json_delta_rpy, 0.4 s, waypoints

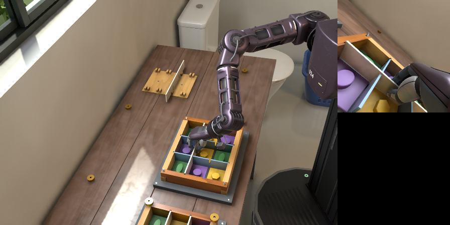R 558 37 44, 12 -6 -99, 85 -51 13, 0, tips 13 35 104, 20 45 106, 6 46 105, -9 36 47, -18 35 43. Base. Camera 766 947 1076, -10 -74 -67, -98 20 -7

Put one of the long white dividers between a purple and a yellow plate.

{"arm": {"position": {"x": -0.1, "y": -0.5, "z": -4.6}, "rotation": {"roll": 0.0, "pitch": 0.3, "yaw": 0.0}, "grip": 0.10, "thumb": {"thumb_x": 0.1, "thumb_y": -4.6, "thumb_z": 0.2}, "index": {"index_x": 0.2, "index_y": 4.7, "index_z": -0.3}, "middle": {"middle_x": 0.0, "middle_y": 4.6, "middle_z": -0.3}, "ring": {"ring_x": -0.1, "ring_y": 0.2, "ring_z": -0.1}, "little": {"little_x": 0.3, "little_y": 0.0, "little_z": -0.1}}}
